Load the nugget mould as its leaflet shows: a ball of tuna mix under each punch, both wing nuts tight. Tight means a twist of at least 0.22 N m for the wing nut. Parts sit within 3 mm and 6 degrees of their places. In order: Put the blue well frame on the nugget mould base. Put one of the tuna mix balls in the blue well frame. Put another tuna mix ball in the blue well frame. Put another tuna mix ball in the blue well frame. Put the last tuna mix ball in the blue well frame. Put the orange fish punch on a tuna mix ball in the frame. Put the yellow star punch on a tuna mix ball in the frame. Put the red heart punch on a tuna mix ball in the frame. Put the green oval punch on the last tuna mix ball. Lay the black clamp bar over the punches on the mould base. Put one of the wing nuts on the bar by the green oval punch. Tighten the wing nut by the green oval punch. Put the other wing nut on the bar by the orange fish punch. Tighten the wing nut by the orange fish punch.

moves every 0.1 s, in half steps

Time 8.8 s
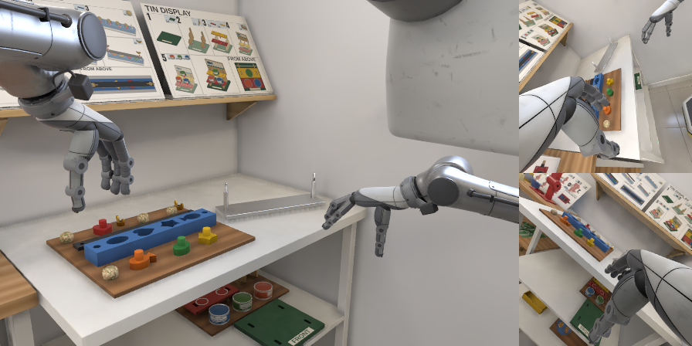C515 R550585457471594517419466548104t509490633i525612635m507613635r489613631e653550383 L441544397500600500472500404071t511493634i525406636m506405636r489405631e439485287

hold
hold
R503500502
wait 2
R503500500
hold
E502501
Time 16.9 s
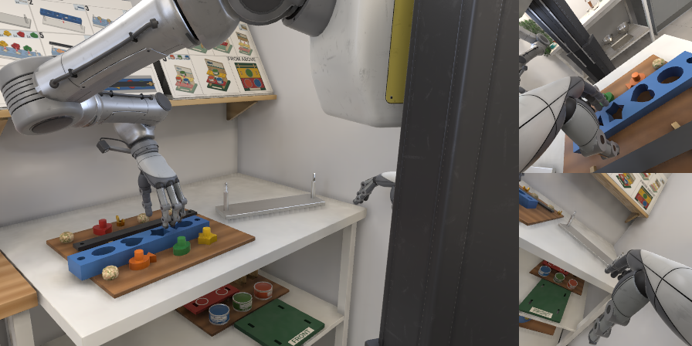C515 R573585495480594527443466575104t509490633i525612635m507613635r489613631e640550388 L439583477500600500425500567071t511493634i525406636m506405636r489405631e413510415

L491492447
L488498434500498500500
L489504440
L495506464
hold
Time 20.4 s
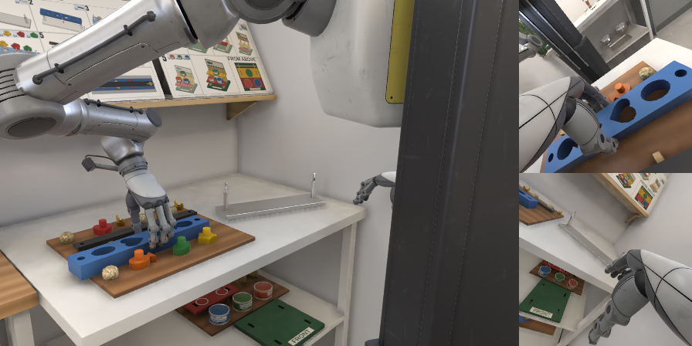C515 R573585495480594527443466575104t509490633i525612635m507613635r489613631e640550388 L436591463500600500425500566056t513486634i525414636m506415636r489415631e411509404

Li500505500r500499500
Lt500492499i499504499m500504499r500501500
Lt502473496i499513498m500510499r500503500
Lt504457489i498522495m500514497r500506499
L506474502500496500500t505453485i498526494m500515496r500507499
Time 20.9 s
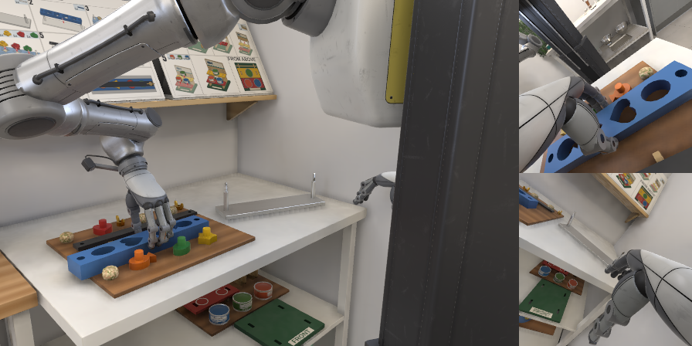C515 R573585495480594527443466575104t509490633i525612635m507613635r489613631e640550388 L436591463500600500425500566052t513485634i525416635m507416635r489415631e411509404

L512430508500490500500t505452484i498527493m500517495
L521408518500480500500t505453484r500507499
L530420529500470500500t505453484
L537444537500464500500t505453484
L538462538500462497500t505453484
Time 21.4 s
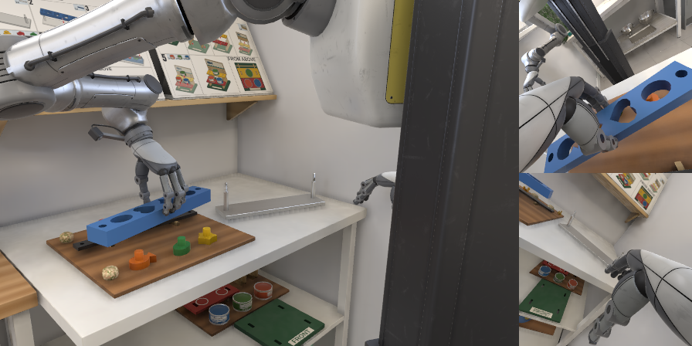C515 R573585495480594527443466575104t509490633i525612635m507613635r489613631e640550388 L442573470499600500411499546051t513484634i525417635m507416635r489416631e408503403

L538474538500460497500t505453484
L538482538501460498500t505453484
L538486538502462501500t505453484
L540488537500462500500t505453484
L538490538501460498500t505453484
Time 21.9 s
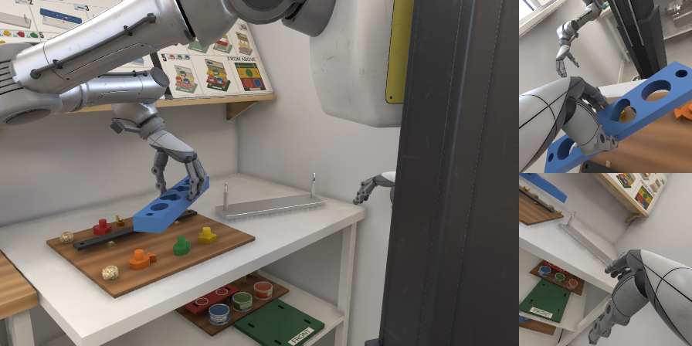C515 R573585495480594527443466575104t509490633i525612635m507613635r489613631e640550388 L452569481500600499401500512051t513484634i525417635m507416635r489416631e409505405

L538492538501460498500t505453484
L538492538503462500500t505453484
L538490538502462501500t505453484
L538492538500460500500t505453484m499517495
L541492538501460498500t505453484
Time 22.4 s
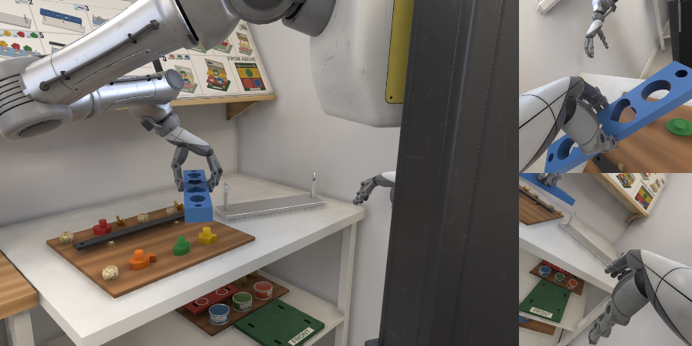C515 R573585495480594527443467575104t509490633i525612635m507613635r489613631e640550388 L460568490500600499402499480051t513484634i525417635m507416635r489416631e412510406

L540492537503460500500t505453484
L540492537503462500500t505453484
L538492538503462500500t505453484
L540492540503460500500t505453484
L540490540500460500500t505453484
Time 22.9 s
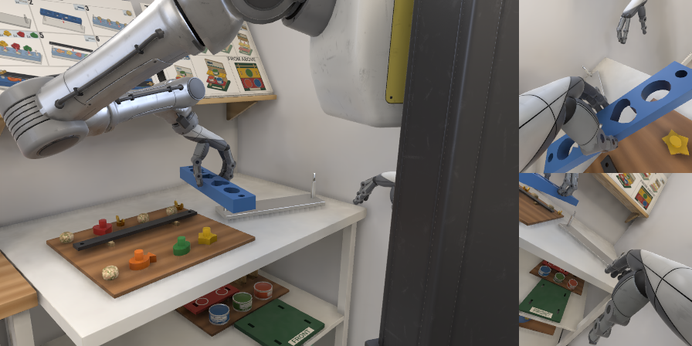C515 R573585495480594527443467575104t509490633i525612635m507613635r489613631e640550388 L470567502500600499417500444051t513484634i525417635m507416635r489416631e416518409

L540490537500460500500t505453484
L540492537502462501500t505453484
L540494537503462500500t505453484
L540492540503460500500t505453484
L540490540502460501500t505453484
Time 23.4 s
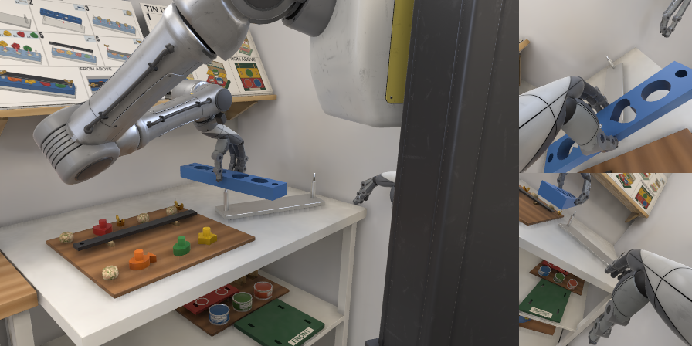C515 R573585495480594527443467575104t509490633i525612635m507613635r489613631e640550388 L480566512501600499442500418051t513484634i525417635m507416635r489416631e425529415

L538490538502462501500t505453484
L538492538502462501500t505453484
L540492540502460501500t504453484
L541492538502460501500t504453484
L541492538502462501500t504453484
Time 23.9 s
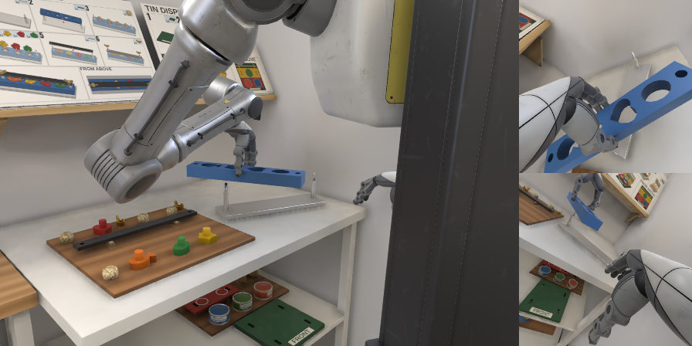C515 R573585495480594527443467575104t509490633i525612635m507613635r489613631e640550388 L489565523501600499474500403051t513484634i525417635m507416635r489416631e440540425

L538492538502462501500t504453484
L538490538502460501500t504453484
L540492537502460501500t504453484
L540492537502462501500t504453484
L538490538502462501500t504453484
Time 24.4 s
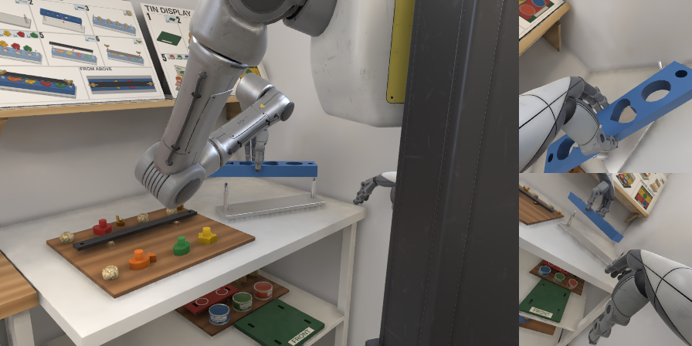C515 R573585495480594527443467575104t509490633i525612635m507613635r489613631e640550388 L498563533501600500510500400051t513484634i525417635m507416635r489416631e457547437

L538492538499462502500t504453484
L538496538499462502500t504453484
L538506536502462501500t504453484e559496545
L535520533502464501500t504453484e533486544
L524524524502474501500t504453484e512482535
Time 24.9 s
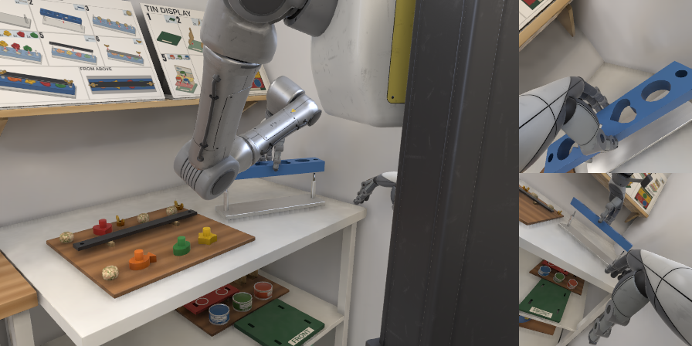C515 R573585495480594527443466575104t509490633i525612635m507613635r489613631e640550388 L508566543501600499542499409051t513484634i525417635m507416635r489416631e472546449

L512512510t504453484e503490518
Lt504453484
Lt504453484
Lt504453484
Lt504453484
L498496499t504453484
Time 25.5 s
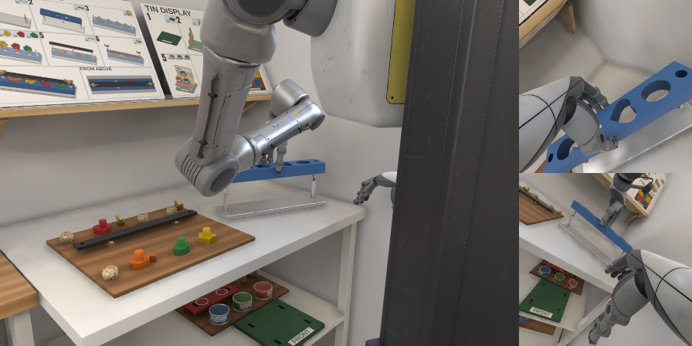C515 R573585495480594527443466575104t509490633i525612635m507613635r489613631e640550388 L508568544500600500544500410051t513484634i525417635m507416635r489416631e472545451

L497496497t504453484
Lt504453484
Lt504453484
L500496497t504453484m499518495
Lt504453484
L500498497t504453484
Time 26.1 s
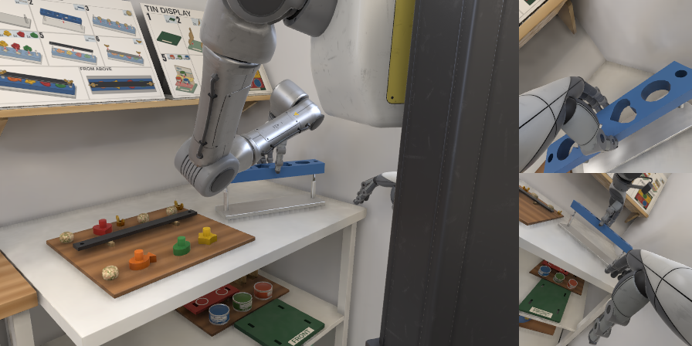C515 R573585495480594527443466575104t509490633i525612635m507613635r489613631e640550388 L508568544500600500544500410051t513484634i525417635m506416635r489416631e472545451

L497508497t504453484
L497518497t504453484
L497524497t504453484
L500526497t504453484
L500518497t504453484
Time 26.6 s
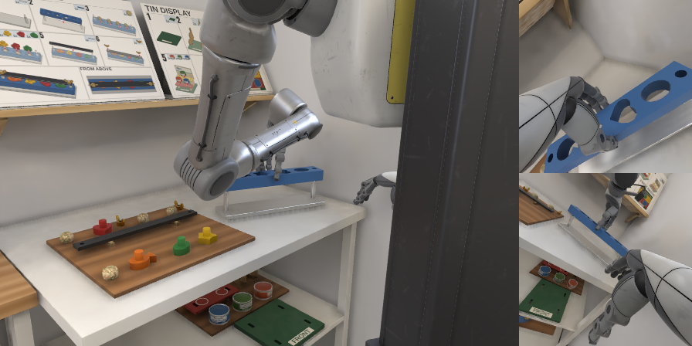C515 R573585495480594527443466575104t509490633i525612635m507613635r489613631e640550388 L507574544500600500544500410051t513484634i525417635m506416635r489416631e472546449

Lt504453484
Lt504453484
Lt504453484
Lt504453484
L501498498498500499500t504453484
L501500498t503453484
L500502497t503453484
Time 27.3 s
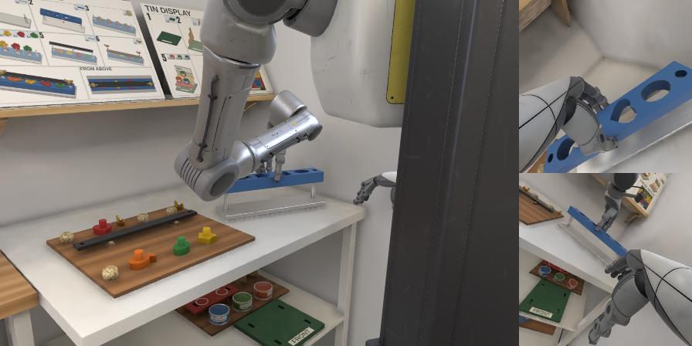C515 R573585495480594527443466575104t509490633i525612635m507613635r489613631e640550388 L508575544501600499544499410051t513484634i525417635m506416635r489416631e473547449

L500504497t503453484
L500504497t503453484
L500504497t503453484
L500502497t503453484
Lt503453484
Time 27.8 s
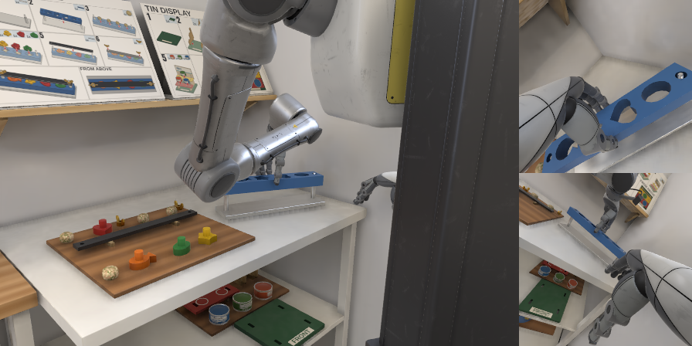C515 R573585495480594527443466575104t509490633i525612635m507613635r489613631e640550388 L507577544501600499544499410051t513484634i525417635m506416635r489416631e473547448

Lt503453484
Lt503453484
Lt503453484
L500486497t503453484
L500476497t503453484
Lt503453484
L500490497t503453484
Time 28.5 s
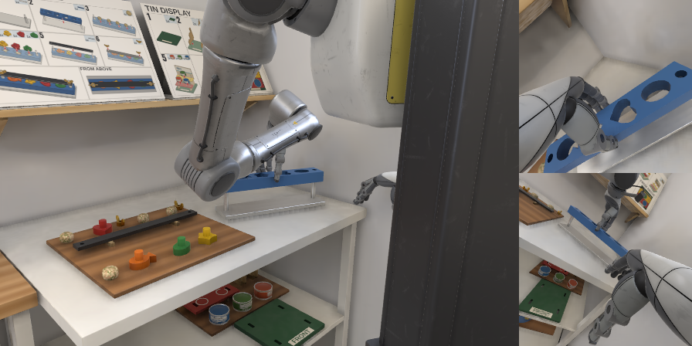C515 R573585495480594527443466575104t509490633i525612635m507613635r489613631e640550388 L507574544501600499544499410051t513484634i525417635m506416635r489416631e473547449

Lt503453484
Lt503453484
Lt503453484
L498500499t503453484
L498502499t503453484
L500504497t503453484
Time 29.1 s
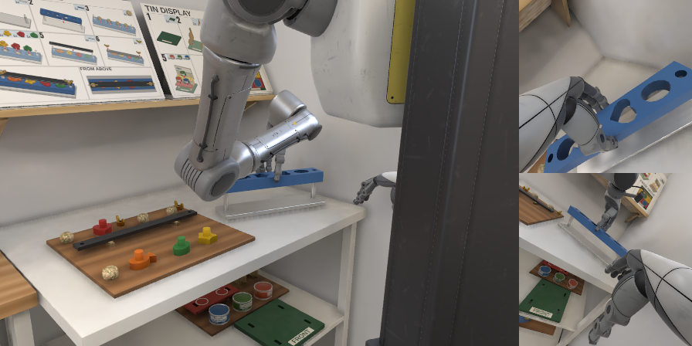C515 R573585495480594527443466575104t509490633i525612635m507613635r489613631e640550388 L507575544501600499544499410051t513484634i525417635m506416635r489416631e473547449

L501504498t503453484
L501506498t503453484
L500506497t502453484
Lt502453484
L498498499501500498500t502453484
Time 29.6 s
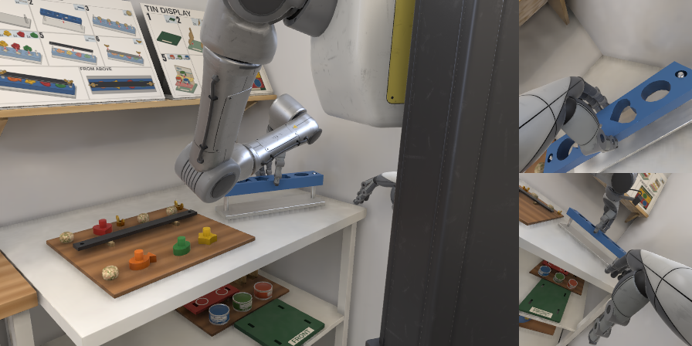C515 R573585496480594527443466575104t509490633i525612635m507613635r489613631e640550388 L507577544501600499544499410051t513484634i525417635m506416635r489416631e473547448

Lt502453484
L500494497t502453484
L500496497t502453484e495496503
L500508497t502453484e494498500
L500522497t502453484e498502496
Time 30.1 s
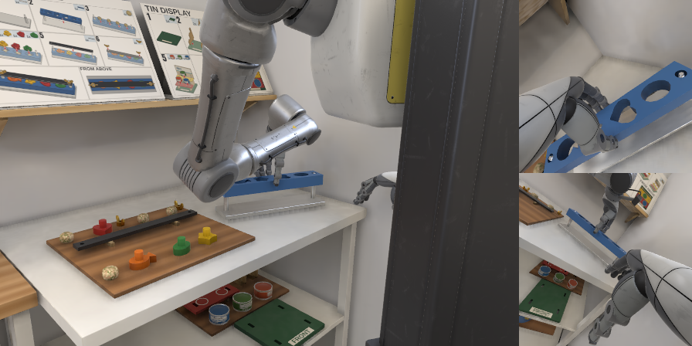C515 R573585495480594527443466575104t509490633i525612635m507613635r489613631e640550388 L507578544501600500544499410051t513484634i525417635m506416635r489416631e472547448

L500530497t502453484
L500530497t502453484
L503528497t502453484
L501526496t502453484
L500522497t502453484
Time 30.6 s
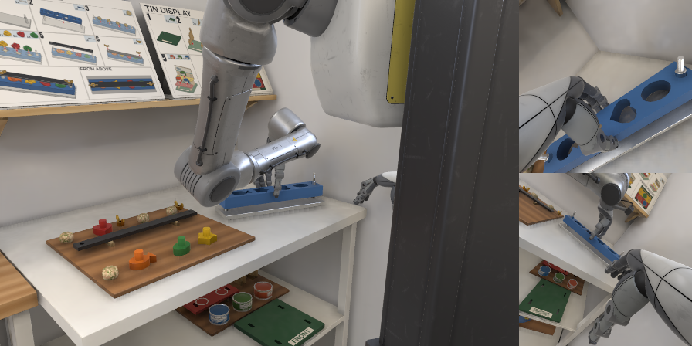C515 R573585495480594527443466575104t509490633i525612635m507613635r489613631e640550388 L507587544502600499544499410051t513484634i525417635m506416635r489416631e473549446

L500514497t502453484
L500506497t502453484
L500498497t502453484
Lt502453484
Lt502453484
Lt502453484
Lt502453484
L501498498t500475495i499514498m500509498r500503500
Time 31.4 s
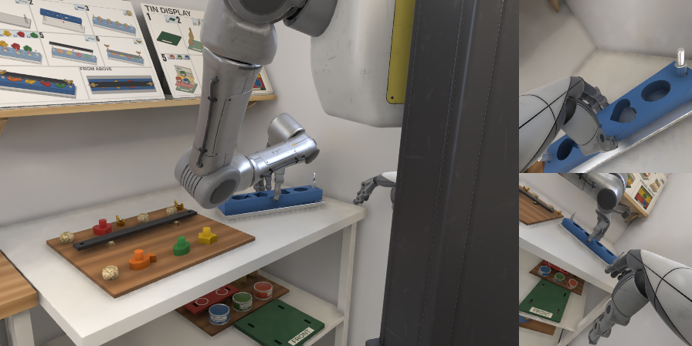C515 R573585496480594527443466575104t509490633i525612635m507613635r489613631e640550388 L507589544502600500544499410051t513484634i525417635m506416635r489416631e473549445

Lt500499500i500501500m500501500r500501500
L500496497t500501500i500499500m500499500r500499500
hold
L500496497t500499500i500499500m500499500r500499500
Lt500500499i500499500m500499500r500499500
Lt499504500i500496500m500495500r500495500
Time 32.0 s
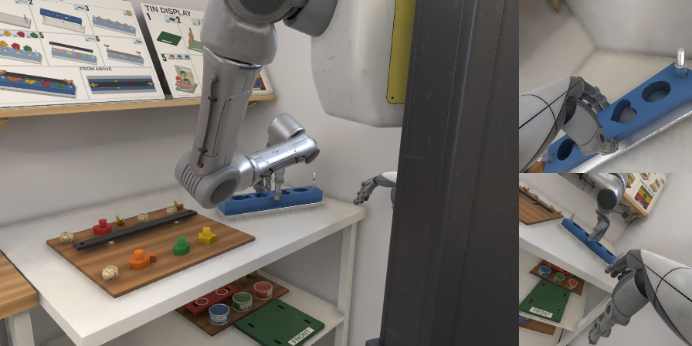C515 R573585495480594527443466575104t509490633i525612635m507613635r489613631e640550388 L507589544502600500544499410057t512487634i525414636m506414636r489414631e474549445

Lt499507500i500492500m500492500r500492500
Lt499508500i500490500m500490500r500490500
Lt499504500
Lt500501500i499498500m500498500r500497500
Lt500499500i499501500m500501500r500501500
hold
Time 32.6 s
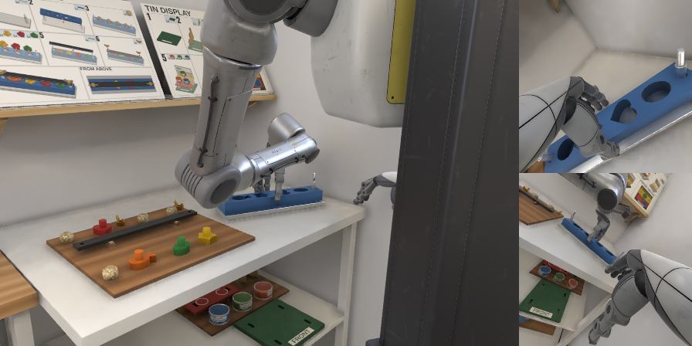C515 R573585495480594527443466575104t509490633i525612635m507613635r489613631e640550388 L507589544502600500544499410073t511494634i525405636m506404636r489404631e474549445

Lt500499500i500501500
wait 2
L500486497
L500464497
L500450497
L500446497e493486518
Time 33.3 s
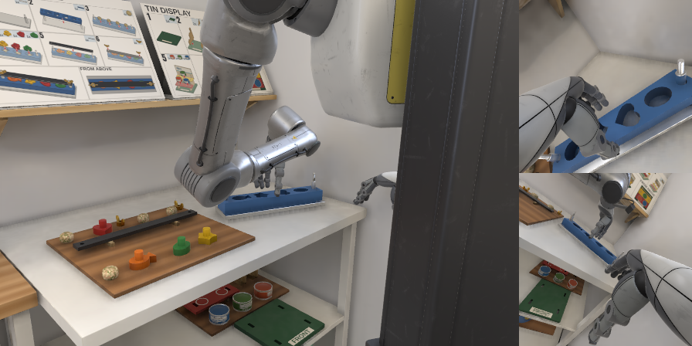C515 R573585495480594527443466575104t509490633i525612635m507613635r489613631e640550388 L507584544502600500544499410072t511493634i525405636m506405636r489405632e473549446

L500458500499500502500
L500478500
hold
hold
Li500499500m500502499
Lt499504501i498495501m499514496r500507499
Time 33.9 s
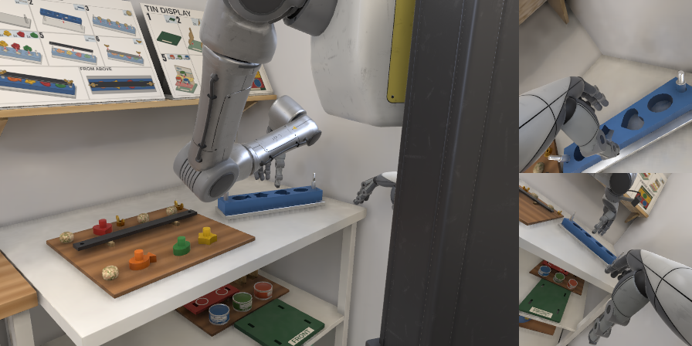C515 R573585495480594527443466575104t509490633i525612635m507613635r489613631e640550388 L507578544501600499544499410072t511493634i525405636m506405635r489405632e472547448

Lt498510500i495489500m499537478r499530489
Lt498514499i493486499m500543459r500549464
Lt498513498i494489498m501531455r500542446
Lt499508499r502521456
hold
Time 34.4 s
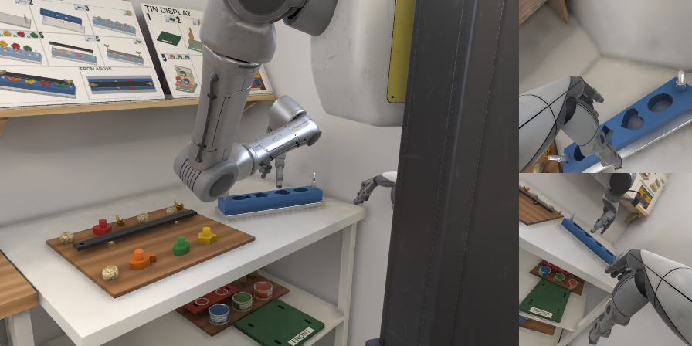C515 R573585495480594527443466575104t509490633i525612635m507613635r489613631e640550388 L507578544501600499544499410072t509510633i517390635m506452587r489457580e472547448

Lm500501494r501501493
Lm500500495r500499496
L490478494t501495501i500503501
L474442488500502500500t501491501i499506500
L447436478502502501500t502489500i500509500
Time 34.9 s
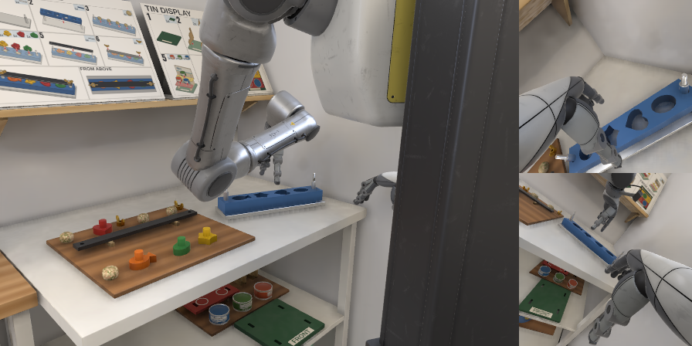C515 R573585496480594527443466575104t509490633i525612635m507613635r489613631e640550388 L505573543501600499544499410066t509505634i517394636m506453580r489457572e470546448

L418462469502502501500t502490500i500509499e437494472
L401490465500502500500t502490500i500509500e427496453
L394502464500504500500t502490500i500510500e428494443
L397506461502504501500t502489500i500511500e432492438
L398508459t502489500i500511500e433490437
